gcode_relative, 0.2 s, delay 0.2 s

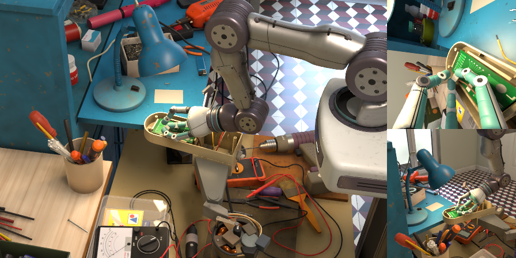R 478 -101 46, 86 -21 -46, -41 27 -87, 10, tips 0 -9 122, 12 7 123, -10 6 123. Camera 310 1024 1103, 7 -73 -68, -99 -13 4

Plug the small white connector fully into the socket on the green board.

G91 G1 X3.4 Y0.0 Z-0.2 A-0.1 B-0.4 C0.0 S0.0
